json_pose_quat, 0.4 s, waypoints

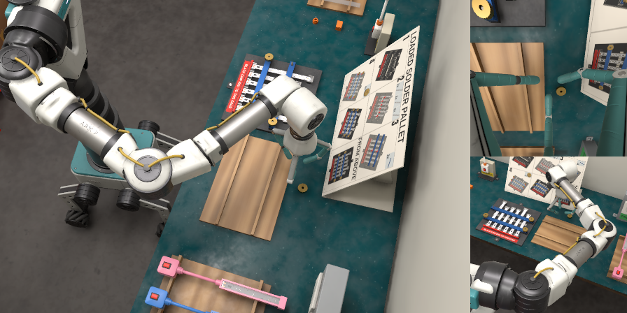R 703 -193 35, 0 0 -100, 78 -63 0, 38, tips 0 -25 167, 22 13 167, -22 13 167. Base. Camera 674 -793 1253, -10 45 -89, 99 15 -4
{"arm": {"position": [0.703, -0.193, 0.035], "rotation": [0.001, -0.903, -0.429, 0.001], "gripper": 0.038, "thumb": [0.000, -0.025, 0.167], "index": [0.022, 0.013, 0.167], "middle": [-0.022, 0.013, 0.167]}, "base": [0.000, 0.000, 0.000]}

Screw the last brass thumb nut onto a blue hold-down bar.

{"arm": {"position": [0.730, -0.242, 0.018], "rotation": [-0.001, -0.799, -0.601, -0.003], "thumb": [0.000, -0.024, 0.167], "index": [0.023, 0.013, 0.167]}}
